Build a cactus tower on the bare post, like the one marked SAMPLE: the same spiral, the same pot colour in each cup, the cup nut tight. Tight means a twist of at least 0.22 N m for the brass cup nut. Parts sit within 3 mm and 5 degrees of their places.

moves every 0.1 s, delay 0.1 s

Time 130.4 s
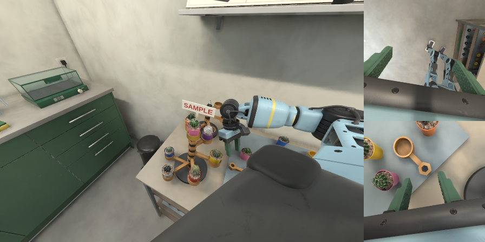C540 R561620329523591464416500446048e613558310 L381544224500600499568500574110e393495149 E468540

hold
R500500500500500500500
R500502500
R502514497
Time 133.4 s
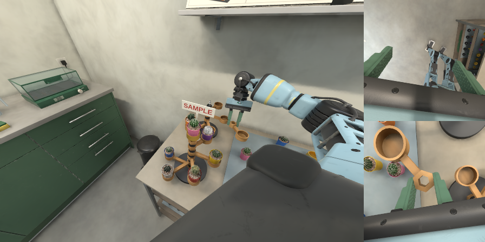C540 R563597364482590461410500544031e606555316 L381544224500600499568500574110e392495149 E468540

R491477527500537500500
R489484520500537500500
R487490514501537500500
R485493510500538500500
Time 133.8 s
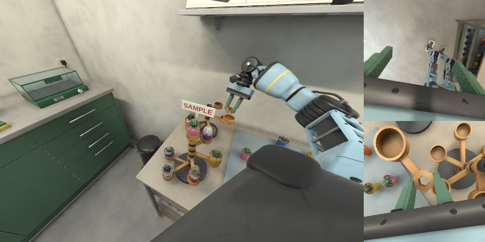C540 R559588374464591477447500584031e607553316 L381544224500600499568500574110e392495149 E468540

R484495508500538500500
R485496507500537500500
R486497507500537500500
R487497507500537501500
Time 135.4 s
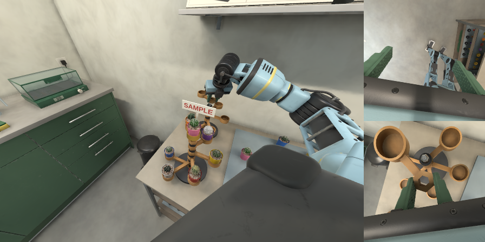C540 R538581386503591542600501491031e596553323 L381544224500600499568500574110e393495149 E468540

R492498502499528500500
R495498501500520500500
R498499500500511500500
hold
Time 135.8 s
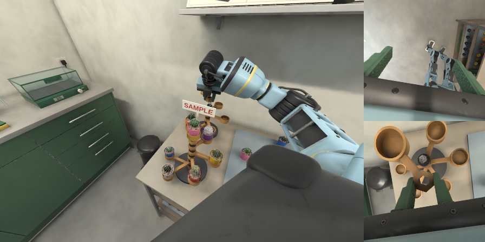C540 R535580386519591538589500455031e587554327 L381544224500600499568500574110e393495148 E468540

hold
hold
R506502511500500500500
R511504521
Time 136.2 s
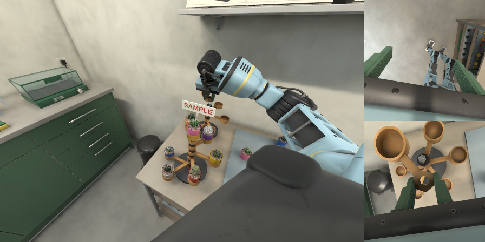C540 R536580388520591537589500454031e587554327 L381544224500600499568500574110e393495149 E468540

R512504523500501500500
R510504519
R506506512
R503508505
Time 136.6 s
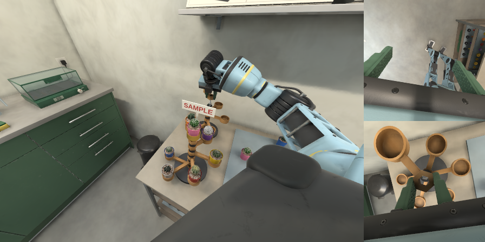C540 R540582396520591537588500453031e585554328 L381544224500600499568500574110e393495148 E468540

R501509501
R500510500
R500511500
R500510500
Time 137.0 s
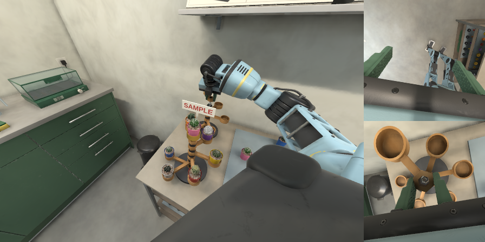C540 R540587396520591537588500453031e586556327 L381544224500600499568500574110e393495148 E468540

R500509500
R500508500
R500508500
R500508500
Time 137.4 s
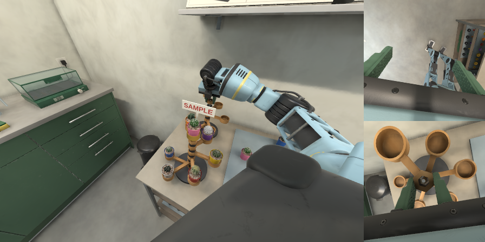C540 R540590396520591537588500453031e586557327 L381544224500600499568500574110e393495149 E468540

R500509500
R500508500
hold
hold
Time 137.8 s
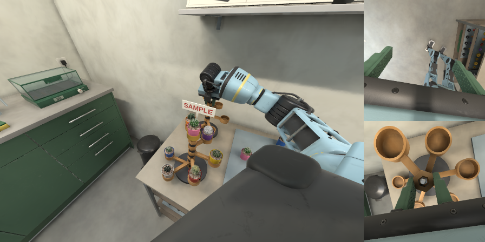C540 R540593396520591537588500453031e587558327 L381544224500600499568500574110e393495149 E468540

R500500500
hold
R500500500500500500512
hold
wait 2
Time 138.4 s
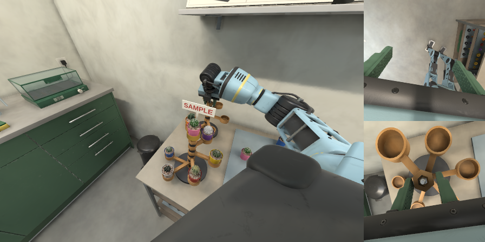C540 R540593396520591537588500453043e587558327 L381544224500600499568500574110e393495149 E468540

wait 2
R498488496
R497475491
R504470486500499501500
R515475482498497501503
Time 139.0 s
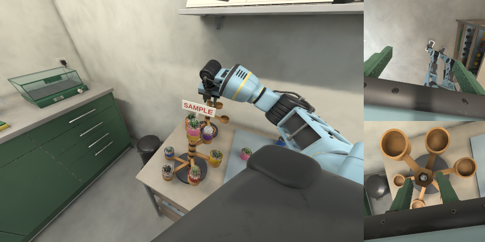C540 R540587394520591537589500453043e588555326 L381544224500600499568500574110e393495148 E468540

R532491481497494501500
R546508480496492502500
R553517479495491502500
R554516479495491502504
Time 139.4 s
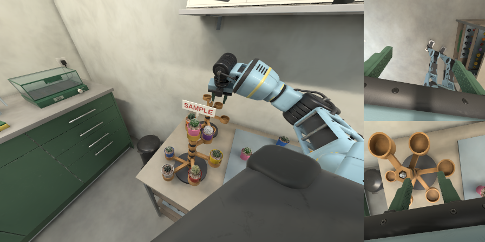C540 R555585385514593535592500462046e607553316 L381544224500600499568500574110e393495148 E468540

R553516478495491502500
R552516478495491502500
R553517478495491501500
R553516479495491501505
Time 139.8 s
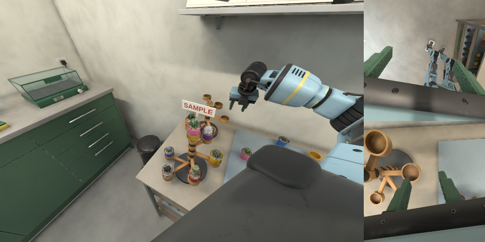C540 R578592376508595530597500475050e624544299 L381544224500600500568500574110e393495149 E468540

R553516479495491501500e522477463
R553516479495492501500e518482465
R553516479495492501500
R554516478494491500504
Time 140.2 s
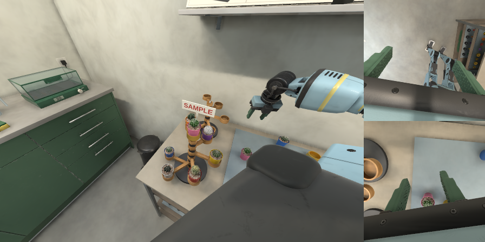C540 R600599367503597523599500487055e632535284 L381544224500600500568500574110e392495149 E468540

R554516479495491500500
R554516479495491500500
R553516479495491500500
R554516479495491500504e504500487
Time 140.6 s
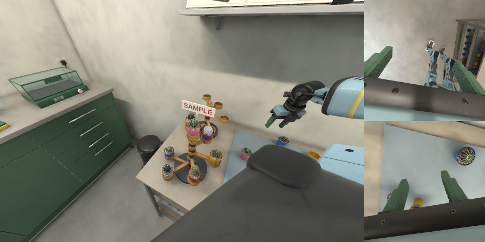C540 R624606358500599516600500501059e635530275 L381544224500600499568500574110e392495149 E468540

R554516478495491500500e504504489
R553516478495491499503
R554516479495491498500
R554516479495491499500
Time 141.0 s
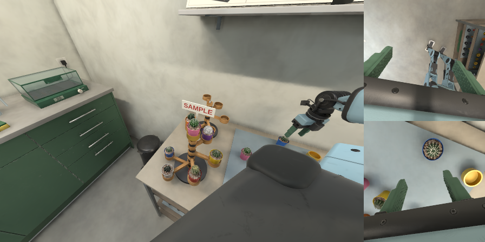C540 R644612349498600509599500512066e636532272 L381544224500600500568500574110e392495149 E468540

R552516480496491499500
R549515481496492498503
R540511484496493498500
R528508489497495499500e499513507
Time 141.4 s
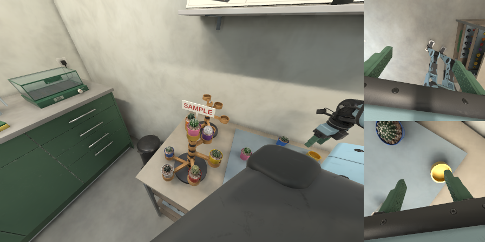C540 R666619341499600503597500525069e636535275 L381544224500600500568500574110e392495149 E468540

R515504494499497499500e500507503
R505501498e500501501
hold
hold
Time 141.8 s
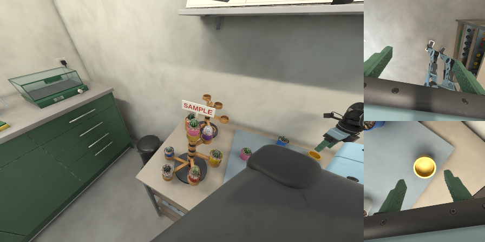C540 R674621338500600500596500530069e636538277 L381544224500600499568500574110e392495149 E468540

R500512500
R501524500
R501532500
R500535500
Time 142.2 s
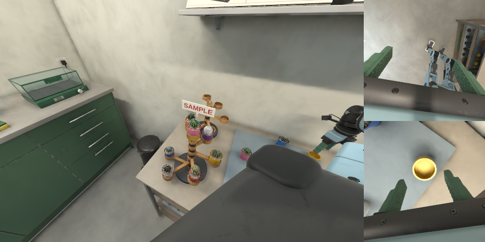C540 R674627337500600500596500530069e635541280 L381544224500600499568500574110e392495149 E468540

R500531499
R500523500
R501513500
hold
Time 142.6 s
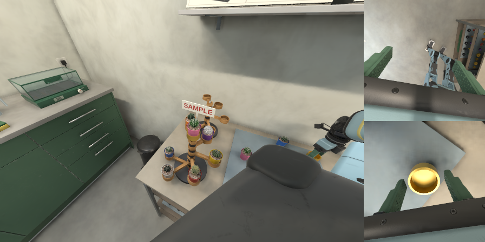C540 R674639337500600500596500530069e632546285 L381544224500600499568500574110e392495149 E468540

hold
R500500500500501500492
hold
R500500500500500500492
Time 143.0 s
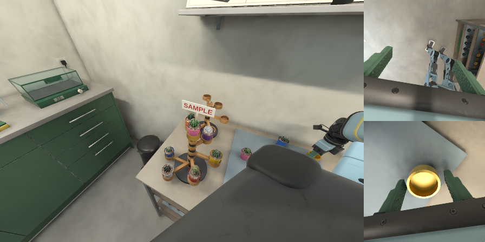C540 R674639337500600500596500529062e632546286 L381544224500600499568500574110e392495149 E468540

hold
R500500500500500500492
hold
hold
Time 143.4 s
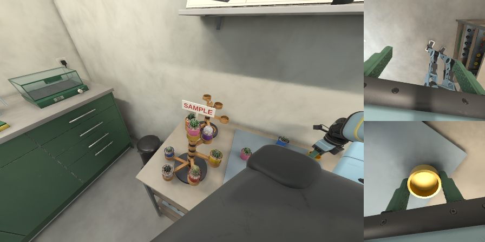C540 R674639337500600500596500529052e632546285 L381544224500600499568500574110e392495149 E468540

hold
R498487500500499500492
R493474503500496500500e508490483
R479469510500487500500
R463471518500477500500
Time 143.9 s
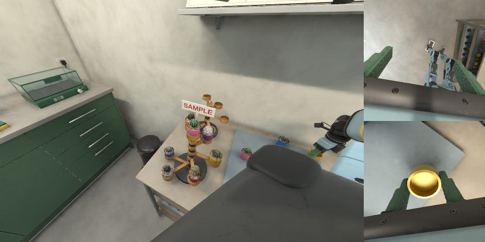C540 R672632338500600500594500533052e635542280 L381544224500600499568500574110e392495148 E468540

R454474523500472500500
R451476525500470501500
R450477524500470501500
R450477524500470500500
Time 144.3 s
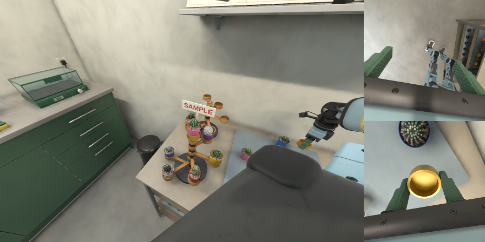C540 R653621348500600500572500569052e635538279 L381544224500600499568500574110e393495148 E468540

R450476524500470500500e497505509
R450476524500469501500
R450476525500469501500
R450478524500470500500
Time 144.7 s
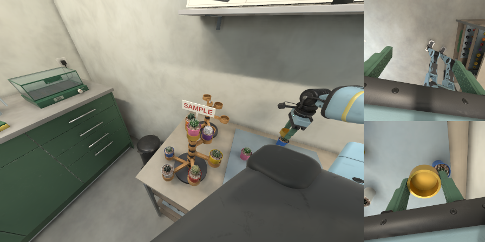C540 R631612358500600500534500594052e632540285 L381544224500600499568500574110e392495149 E468540

R450477525500470500500
R450477525500470500500
R450478525500469500500
R450480524500469500500
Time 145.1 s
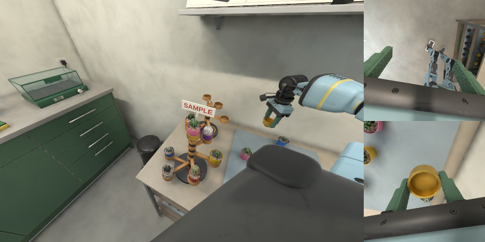C540 R610602369500600500490500599052e626544296 L381544224500600499568500574110e392495149 E468540

R449481525500469500500
R449481525501469500500
R449481525501469500500
R449481525500469500500e463502534
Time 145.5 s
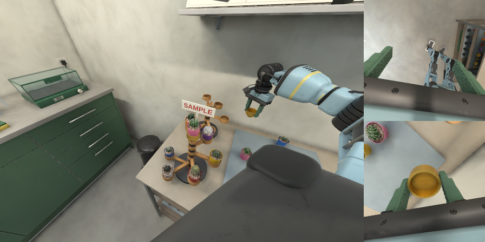C540 R591595378500600500451500587052e618547307 L381544224500600499568500574110e392495149 E468540

R449481525500469500500
R448481525500469500500
R449482525500469500500
R449482525501469500500
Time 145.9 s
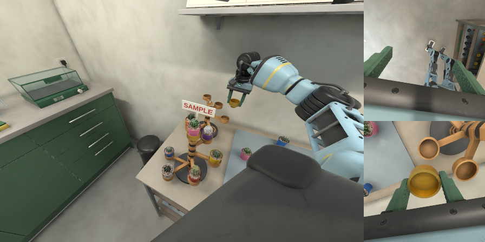C540 R569587389500600499417500556052e600547321 L381544224500600499568500574110e393495149 E468540

R450482524501469500500
R454483522501472500500
R463486518501477500500
R473490513501483500500
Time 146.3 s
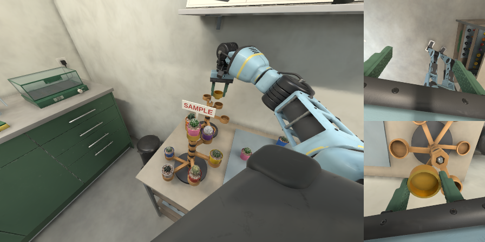C540 R545579401500600499400500510052e572541332 L381544224500600499568500574110e393495148 E468540

R487495507500491500500
R496498503
hold
hold
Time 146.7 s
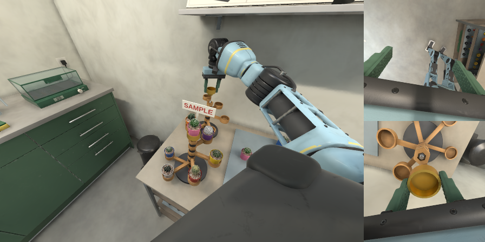C540 R540577403500600499400500498052e565539332 L381544224500600499568500574110e393495149 E468540

R500501492
R500503484501500499500
R501505483
R501505486
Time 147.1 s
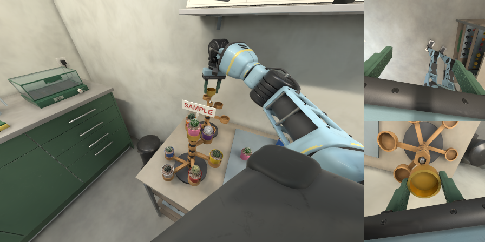C540 R540578399501600501400501498052e574542331 L381544224500600499568500574110e393495148 E468540

R500506491
R499507495
R499507498
R500507500
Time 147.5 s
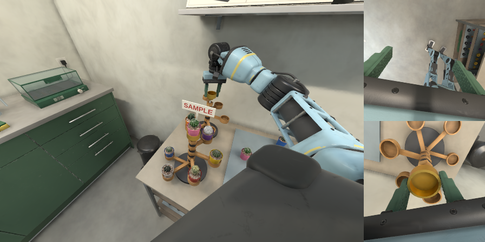C540 R540581396501600500400501498052e577544331 L381544224500600499568500574110e393495148 E468540

R500506500
R500506500
R500505500
R500505500
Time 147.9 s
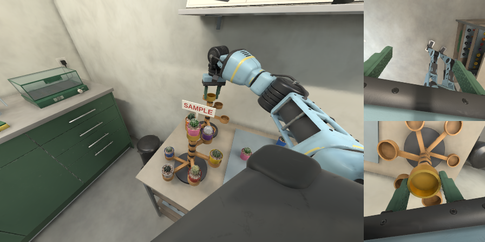C540 R540584396501600500400501498052e577546331 L381544224500600499568500574110e393495148 E468540

hold
hold
R500502500500514500500
R500502500500530501500
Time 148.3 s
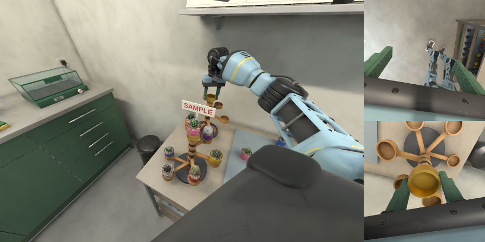C540 R540585396501600500400501500052e577546331 L381544224500600499568500574110e393495149 E468540

R500502500500543501500
R500502500500552501500
R500502500500556501500
R500502500500556501500
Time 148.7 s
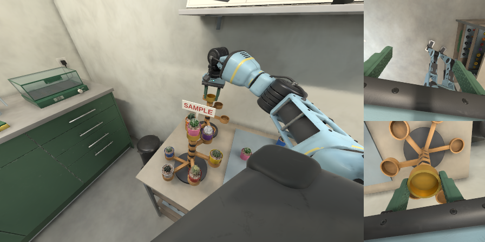C540 R540585396501600500415501553052e577546331 L381544224500600499568500574110e393495149 E468540

R500502500500556501500
R499502500500557501500
R499502500500557501500
R499502500501556501500
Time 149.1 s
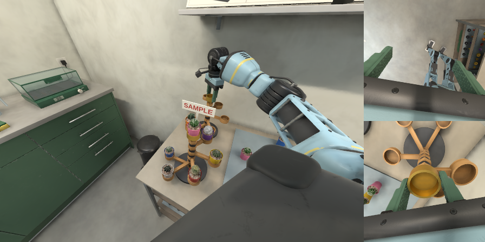C540 R540585396501600500492500600052e577547331 L381544224500600499568500574110e393495149 E468540

R499501501501556501500
R499501501500557501500
R499501501500557500500
R500501501500556500500
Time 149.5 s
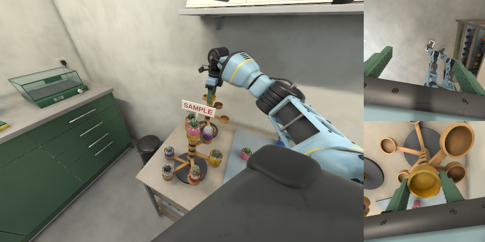C540 R540585396500600500560500580052e576548331 L381544224500600499568500574110e393495149 E468540

R500501501500556500500
R500501502500557500500
R500501502500557500500
R500501502501557500500
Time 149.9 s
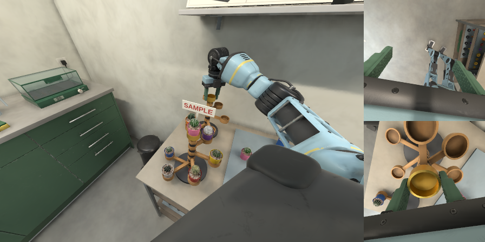C540 R540585396500600500600500500052e576549331 L381544224500600500568500574110e393495149 E468540

R500501502501556500500
R501501502500557500500
R501501502500557500500
R501501502500556500500
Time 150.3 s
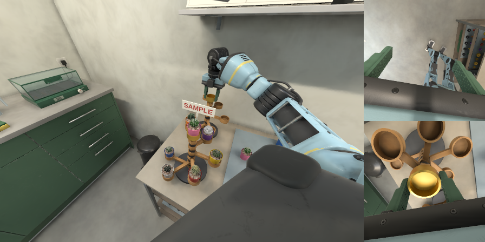C540 R540585396500600500568500426052e575551331 L381544224500600500568500574110e393495149 E468540

R501501501500557500500
R501501501500557500500
R501501501500556500500
R501501501500555500500
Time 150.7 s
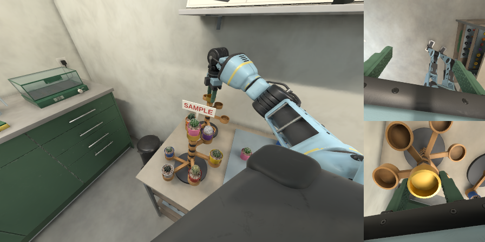C540 R540585396500600500502500400052e575551331 L381544224500600499568500574110e393495149 E468540

R501501501500548500500
R501501500500538500500
R501501500501522500500
hold
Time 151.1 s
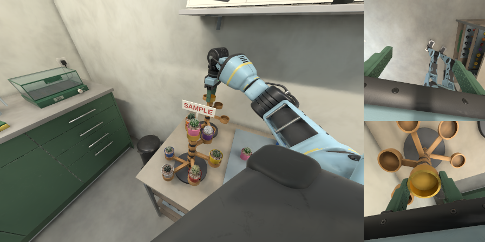C540 R540585396500600500435500424052e574553331 L381544224500600499568500574110e393495149 E468540

hold
R501501500500500500500
hold
hold
R501501500500500500511
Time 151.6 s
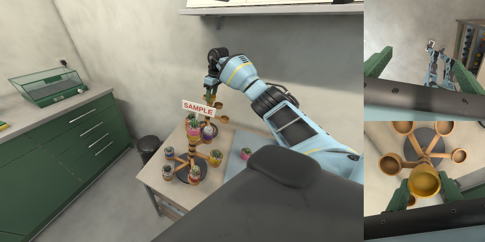C540 R540585396500600500433500426052e574553331 L381544224500600499568500574110e393495149 E468540

hold
hold
hold
R500500500500498500500
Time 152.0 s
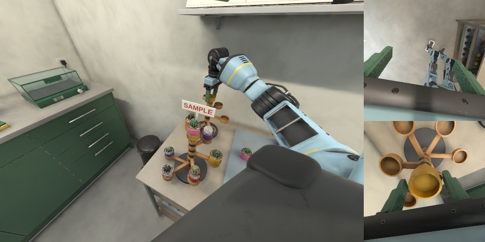C540 R540585396500600500433500426063e574553331 L381544224500600499568500574110e392495149 E468540

R500500500500486500500
R500500500500472500500
R500500500500459500500
R500500500500450500500
